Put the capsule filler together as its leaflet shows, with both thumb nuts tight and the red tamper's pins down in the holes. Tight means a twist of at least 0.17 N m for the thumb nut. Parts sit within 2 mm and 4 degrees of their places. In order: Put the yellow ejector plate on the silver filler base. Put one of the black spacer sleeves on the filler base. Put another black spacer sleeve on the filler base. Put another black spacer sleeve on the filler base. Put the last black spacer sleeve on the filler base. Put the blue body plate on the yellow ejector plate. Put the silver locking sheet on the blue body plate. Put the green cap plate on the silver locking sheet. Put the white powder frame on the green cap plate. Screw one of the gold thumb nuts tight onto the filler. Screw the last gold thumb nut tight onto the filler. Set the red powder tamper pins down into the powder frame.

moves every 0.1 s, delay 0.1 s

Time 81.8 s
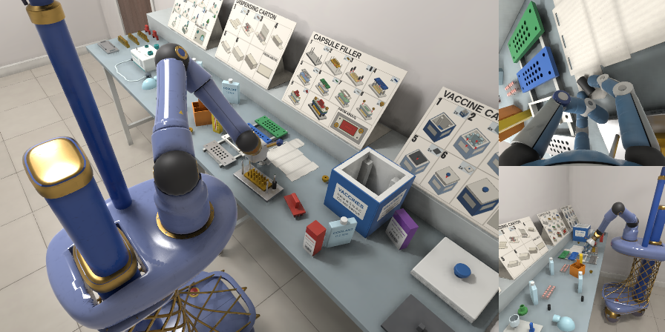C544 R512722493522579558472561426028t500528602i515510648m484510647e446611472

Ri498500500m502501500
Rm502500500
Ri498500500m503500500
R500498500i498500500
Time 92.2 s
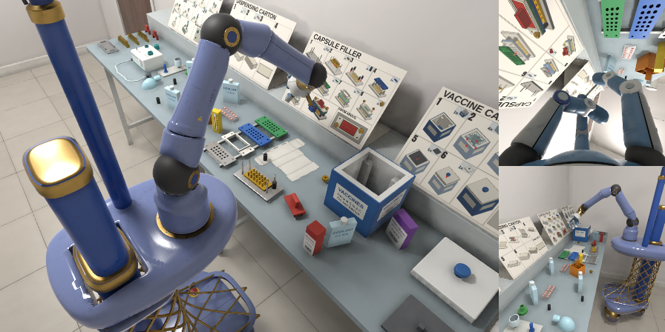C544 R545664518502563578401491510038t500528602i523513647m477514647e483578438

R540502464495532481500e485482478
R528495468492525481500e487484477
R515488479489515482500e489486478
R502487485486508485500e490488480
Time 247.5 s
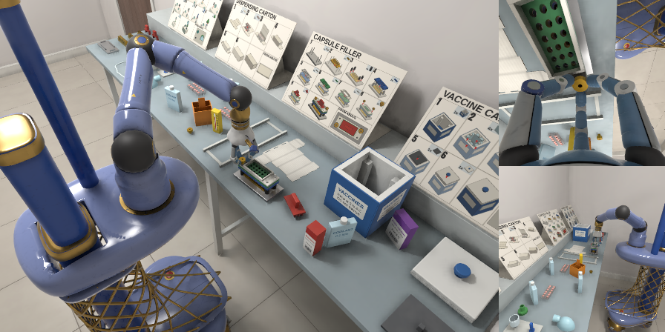C544 R493704470501600499401501484021t500479645i516508645m485507645e420612493

R500500500500448500500i498497499e504487494
R500500500500447500500t500505498
R500499501500447499500i497495498e504487493
R500499501501447499500t500505498i497494498
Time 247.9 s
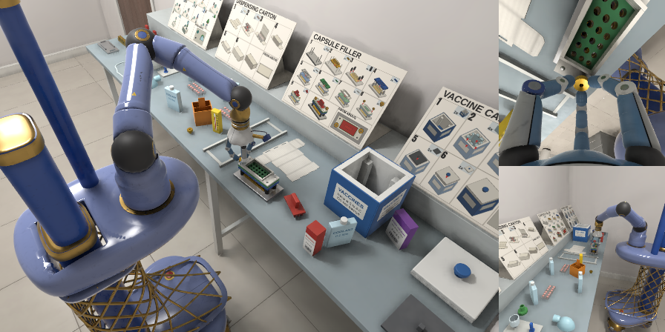C544 R493704469501600499443500418021t500480645i516510646m486508645e422606490

R500500501500447499500i496493497e505486492
R500500501500447499500i496492497m499499499
R500500501500447499500i495491496e506486491
R500500501500448500500i495490496
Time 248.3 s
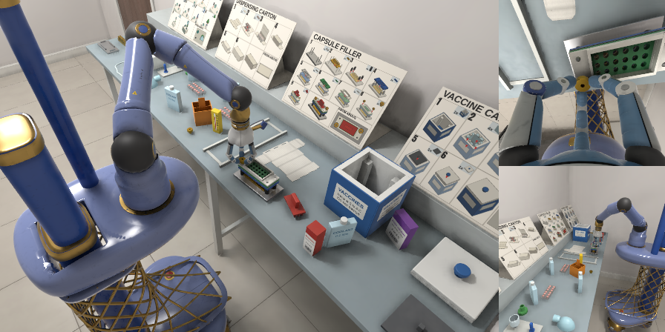C544 R493704469501600500520500402021t500482644i516511646m485508645e425600486

R500499501500447500500i495489496e508485490
R500499502501446499500i494489496m501499500
R499500501500447499500t500502499i494489496m502498500e508484488
R499500501500448499500i494489495
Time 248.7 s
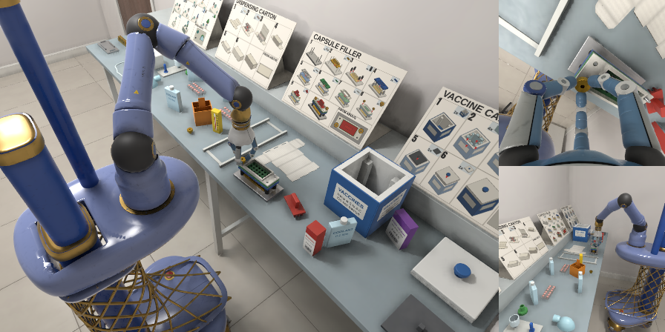C544 R494704469501600500585500447020t500483644i516509645m483508645e429593481

R499500501500448500500i493489495m503498499e509486487
R499499500500447500500t500501499m504498498
R499499500500447499500i493490495m505498498
R499500500500447499500t500501500i492491495e510487485
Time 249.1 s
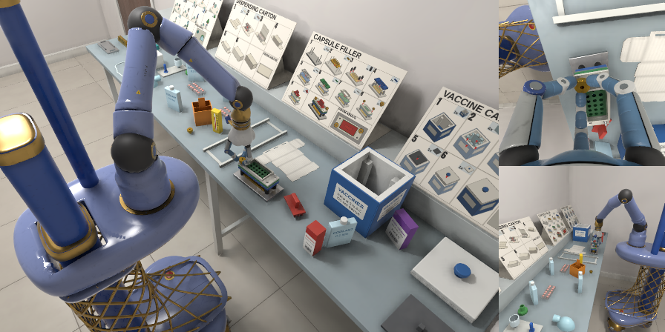C544 R494704470500600500597500524020t500482644i516506645m483508646e433586474

R499500500499448499500m506498498
R499499500499453500500i492492495
R499499500500471500500m507498497
Ri492493495
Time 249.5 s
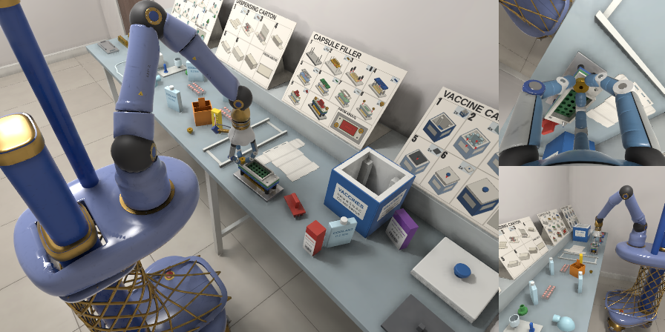C544 R493704470500600500557500582020t500480645i516504645m483508646e437582469

Ri491494495
Rt500503499i491495495m508497497
hold
Rt500504498i491496494
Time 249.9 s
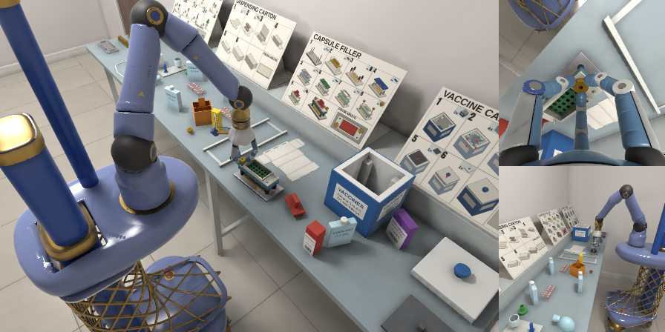C544 R493704470500600500554500584020t500481645i515504645m483508646e437582469

Rt500501498i494498495m506498496
R500499499500499500500t500500498i494499495
hold
R500498499500499500500i495500497
R500498499500499500500
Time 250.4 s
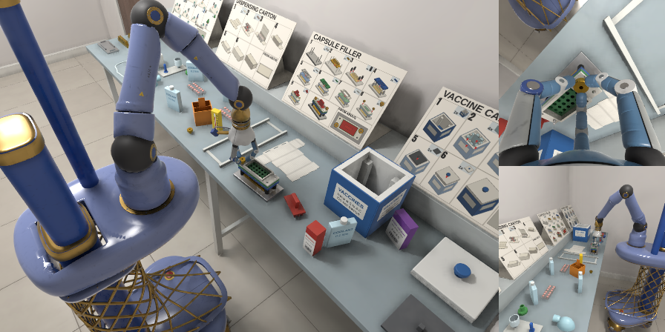C544 R493704470500600500554500584021t500480643i515505643m483509645e437581468

R499498499500499500500i496500498
R499498499500491500500t500499501i496500499m505498497
R500499499500472500500e504496494
R500499499499456499500t500500501i498500500
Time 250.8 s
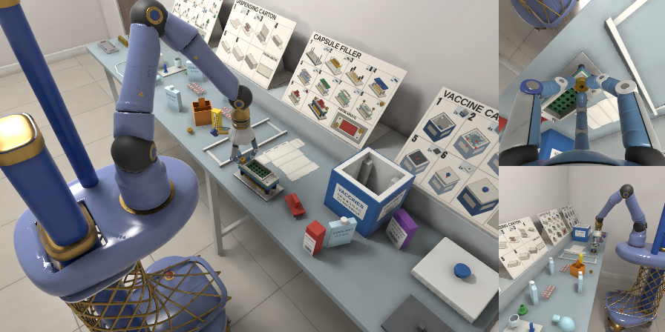C544 R493704470500600500543500590020t500480644i514507642m484509644e438580467

R500499500499451499500i499499500
R500500500500450499500m503499499
R500500499500451499500i501499501m503500500e510493487
R500500499499451499500i502499501m501501501
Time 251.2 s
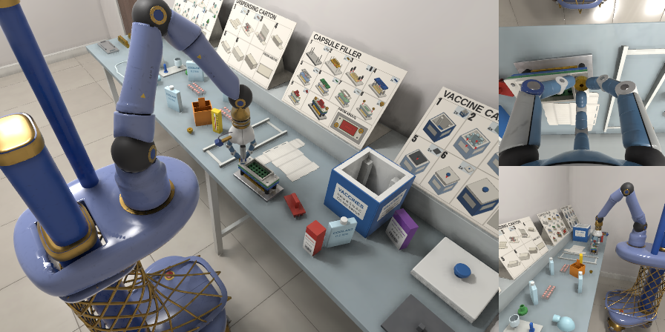C544 R493703470500600500470500595018t500480644i513509643m486507642e442576460

R500500499499451499500m500501501
R500500499499450500500i503499501m500502501
R500500499499450500500i502500501m500503501e508497489
R500500500500459499500i502501501m500503501
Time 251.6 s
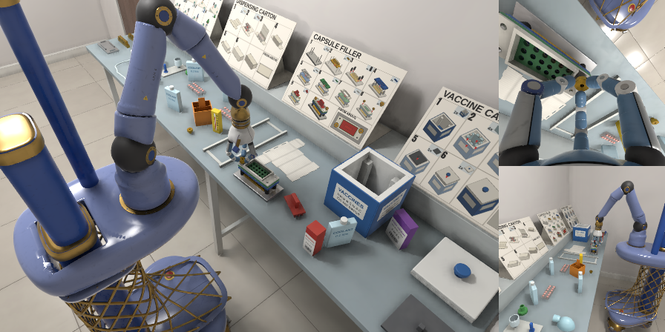C544 R493703469500600499413500549020t500480644i515507644m484506643e447574455

R499500500500478500500m500504501
R499500499500494500500m500504501
Rm499502501
R500500500500500500500m498500500
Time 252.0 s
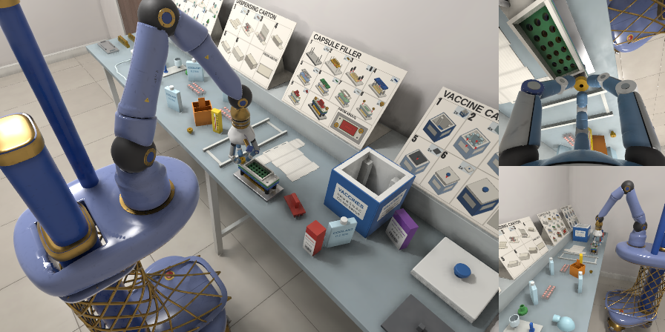C544 R493703469501600500402501521022t500480644i517508644m485510644e447574453

hold
Rt500497501i504503501m495501501
R501500501t500495501i506504501m494503501
R501500502t500494502i506504502m495503502
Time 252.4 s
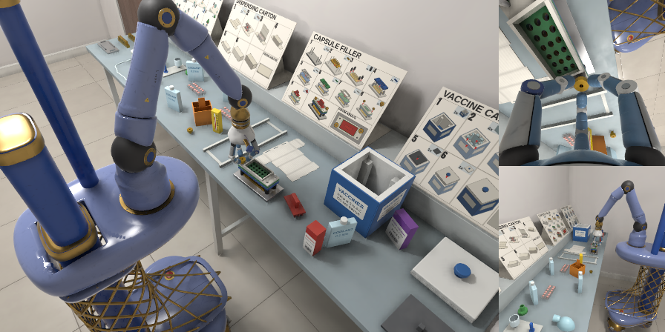C544 R493703470501600500402501521028t500478645i519510645m480511645e448574453

R500500501i504503501m496503501
Rt500497501i502502501
hold
Ri501501500
Ri501501500
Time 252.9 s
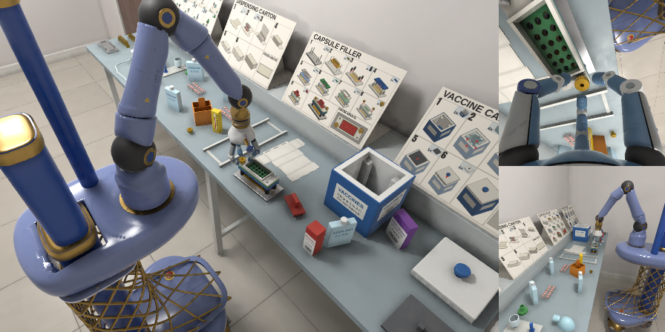C544 R493703470500600500402501521038t500473646i524513646m476514646e448574453

hold
Rt500504500i496498500m503498500
Rt500509500i491495500m508495500
R500500500500501500500t500511500i490494500m510495500
Rt500506500i495497500m506497500
Rt500509496i488494494m511494494
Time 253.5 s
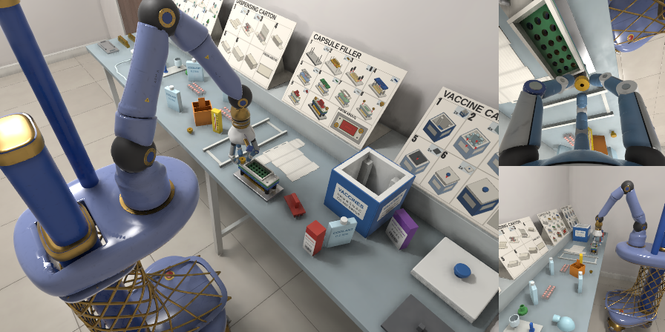C544 R493703470500600500402501522021t500482646i517509647m484510646e448574453

Rt500515491i479488486m519489487
Rt500516491i478487485m520488486
Rt500508496i485492492m513492493
Rt500508496i485492491m514492492
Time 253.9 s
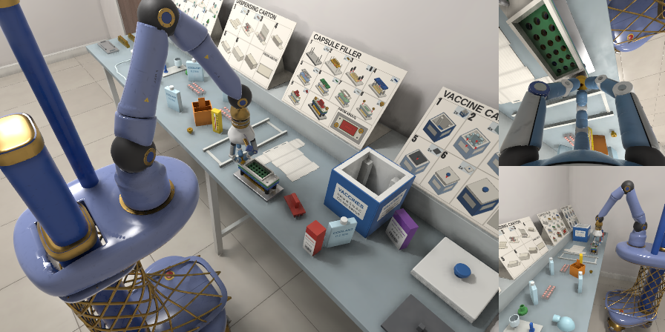C544 R493703470500600500402500522011t500488643i512507644m487507644e447574453

Rt500509496i484491491m515491491
R501502500500501500500t500510495i483491489m516491490
R501504500500502500500i482490488m517490489
R501506500500503500500t500511494i481489488m518489488
R501508500500508500500t500512493i480489487m519489487
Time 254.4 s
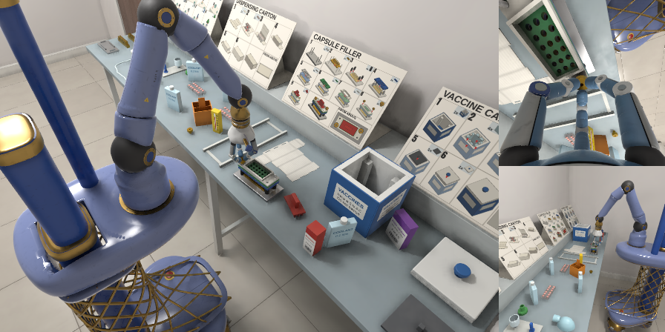C544 R493703470500600500403501525011t500488643i512507644m488507644e447574454

R501508501500521500500i479488486m520488487
R500508501500532501500t500513492i478488485m521488485
R500508500501536501500e497507514
R500508500501536500500t500515491i476487483m522487484
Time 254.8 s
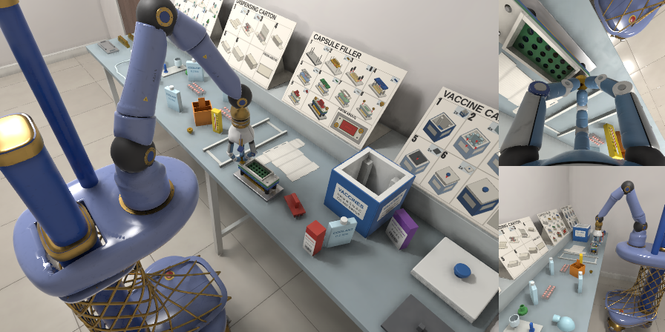C544 R493703470500600500421500561011t500488643i513506644m488507644e445575456

R500508500500537500500t500516491m523486483
R500508500500537501500i475486482
R500508500500536501500t500517490i474486481m525486481
R500508500500536501500t500518489i473486480m525485480e496510515
